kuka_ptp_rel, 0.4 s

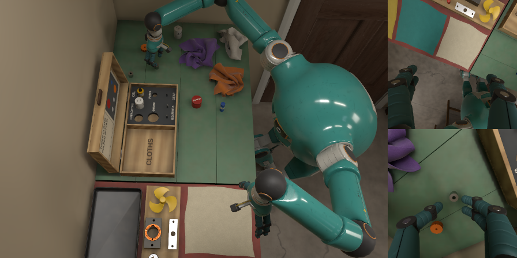R joints 119 100 -90 87 104 -84 -28, 515 -495 822, 0 -1 -100, 77 64 0, 35, tips 0 -27 145, 12 25 146, -12 25 146. L joints 165 86 -94 93 -57 116 -44, 445 298 1095, 0 0 -100, 0 -100 0, 126, tips 0 75 145, 12 -74 147, -12 -74 147. Torso joints 308. Base. Camera 722 465 2126, -17 -40 -90, -95 32 4

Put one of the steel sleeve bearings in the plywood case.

R: PTP_REL {A1 -2.16, A2 -0.51, A3 -0.57, A4 0.53, A5 -0.20, A6 2.89, A7 0.39}
R: GRIP(30.3)
R: SET_thumb({thumb_x 0.0, thumb_y 4.0, thumb_z -0.6})
R: SET_index({index_x 0.0, index_y -2.7, index_z -0.4})
R: SET_middle({middle_x 0.0, middle_y -2.8, middle_z -0.4})
